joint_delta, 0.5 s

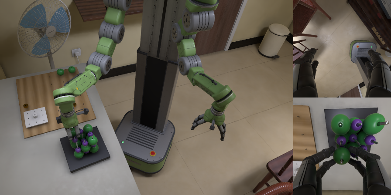R joints -1 25 18 64 129 135 82, 596 -190 950, 0 0 -100, 66 75 0, 33, tips 19 -25 146, 18 24 146, -18 23 146, -18 -24 146. L joints 40 -36 74 74 59 -147 109, 334 411 987, 0 0 -100, 0 -100 0, 126, tips 18 74 147, 18 -74 147, -18 -74 147, -18 74 147. Torso joints 817. Base. Camera 1144 317 1993, -65 -19 -74, -37 93 8

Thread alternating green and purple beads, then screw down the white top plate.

R500497521500476533476506t499497501i500503500m500504500r500496501 B500500500
